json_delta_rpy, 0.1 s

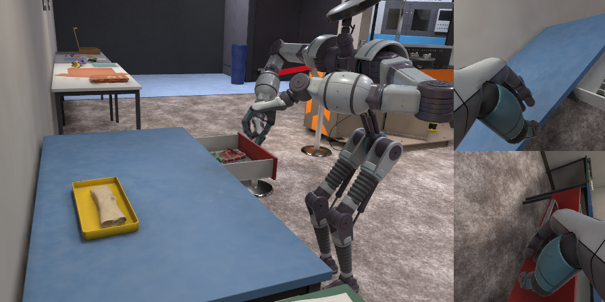R 404 -354 744, 58 -7 -81, 0 100 -9, 28, tips 21 34 153, 30 82 154, 6 82 154. L 646 194 1006, 19 -9 -98, -88 42 -22, 28, tips 21 -34 154, 30 -82 154, 6 -82 155. Base. Camera 1310 1504 1433, -36 -87 -33, -93 37 4

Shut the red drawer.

{"right": {"position": {"x": 8.6, "y": 0.1, "z": -0.1}, "rotation": {"roll": 0.0, "pitch": 0.0, "yaw": -0.2}}}
